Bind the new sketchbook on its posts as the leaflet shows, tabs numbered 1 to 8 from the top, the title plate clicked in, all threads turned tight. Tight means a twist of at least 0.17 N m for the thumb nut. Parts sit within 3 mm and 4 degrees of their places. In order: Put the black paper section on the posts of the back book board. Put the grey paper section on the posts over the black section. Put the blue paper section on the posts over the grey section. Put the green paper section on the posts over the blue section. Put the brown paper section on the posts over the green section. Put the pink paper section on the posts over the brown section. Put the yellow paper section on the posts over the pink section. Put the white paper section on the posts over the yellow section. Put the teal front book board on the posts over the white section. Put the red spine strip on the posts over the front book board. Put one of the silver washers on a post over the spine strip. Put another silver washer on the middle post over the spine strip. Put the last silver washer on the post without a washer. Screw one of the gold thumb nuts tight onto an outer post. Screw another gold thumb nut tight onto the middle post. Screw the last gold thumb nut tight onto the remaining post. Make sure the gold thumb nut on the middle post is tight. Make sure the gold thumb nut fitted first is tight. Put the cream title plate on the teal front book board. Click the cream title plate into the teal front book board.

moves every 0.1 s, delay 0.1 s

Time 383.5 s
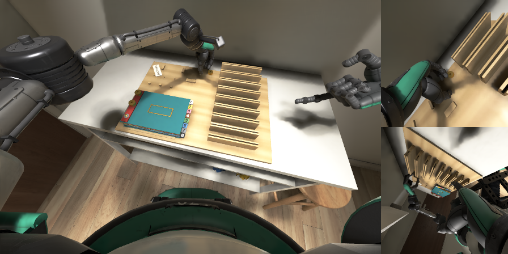C561 R575550317410473533469595493056t517521606i526643597m506540564r490538559l479538554e615566222 L514596382500600498448499415035t515478624i524428625m506428625r490460566l479461559e440540304 E501552

L516510511502493500500
L505508504
L500504502
hold
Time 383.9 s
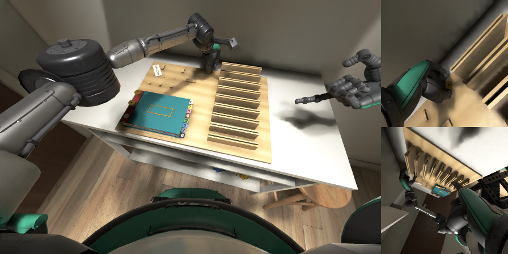C561 R575550317410473533469595493056t517521606i526643597m506540564r490538559l479538554e615566222 L518599385500600500453500411035t515478624i524428625m506428625r490460566l479461559e448541303 E501552

hold
hold
hold
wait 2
L500502500
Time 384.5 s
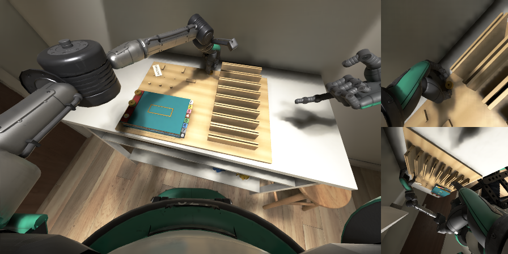C561 R575550317410473533469595493056t517521606i526643597m506540564r490538559l479538554e615566222 L518599386500600500453500412035t515478624i524428625m506428625r490460566l479461559e448541303 E501552

L500505500
L500508500
L500508500
L500507500
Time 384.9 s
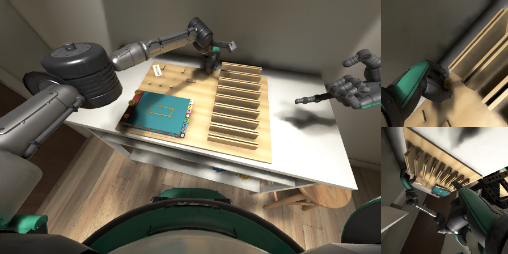C561 R575550317410473533469595493056t517521606i526643597m506540564r490538559l479538554e615566222 L518602386500600500453500412035t515478624i524428625m506428625r490460566l479461559e449542303 E501552

L500505500
hold
L499502499
hold
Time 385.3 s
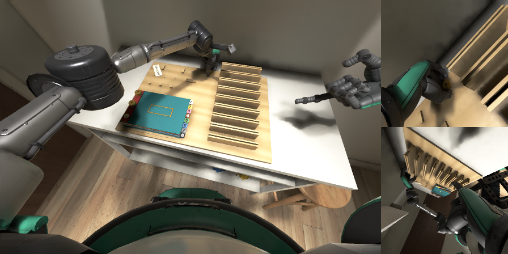C561 R575550317410473533469595494056t517521606i526643597m506540564r490538559l479538554e615566222 L519603386501600500453501412035t515478624i523428625m506428625r490460566l479461559e449543303 E501552

hold
L499503500t500501501
L499504500
hold
hold
